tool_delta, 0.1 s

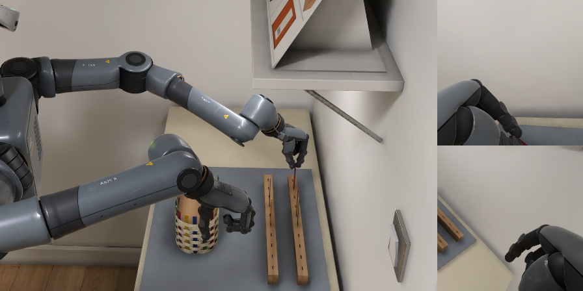R 22 829 984, 0 100 0, 99 0 17, 45, tips 17 5 123, 27 88 125, 6 44 74, -13 40 67. L 213 1008 1485, 7 100 -2, -81 5 -59, 0, tips 17 -39 124, 24 -53 125, 6 -44 75, -13 -40 67. Base. Camera 1134, 0 54 84, 100 0 0

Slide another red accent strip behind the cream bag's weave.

R500500500500500500499t500500500i500500500m500500500r500500500 L500500491500500500501t500496499i500504498m500500499r500500499 B500500500
